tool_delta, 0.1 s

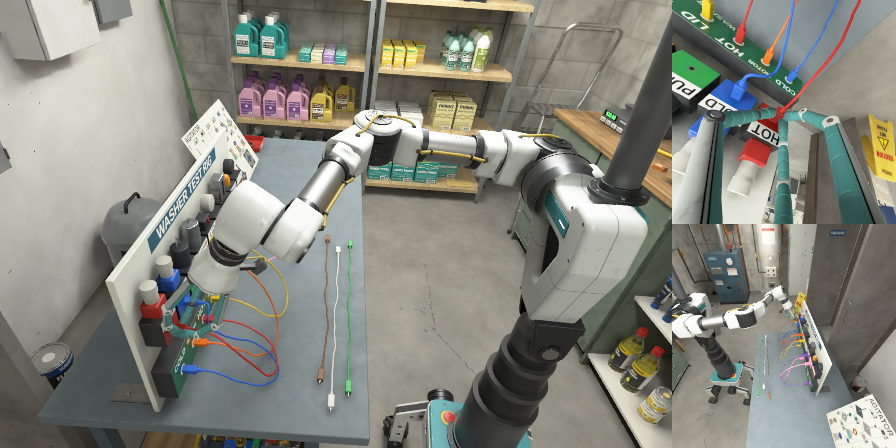R -246 578 467, -48 88 -5, 9 0 -100, 4, tips 0 -19 196, 2 1 199, -4 1 200. Base. Camera 783, 3 57 82, 100 -6 0

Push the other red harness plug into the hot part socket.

R498499502500499499568t500537484i451472463m551472461 B500500500
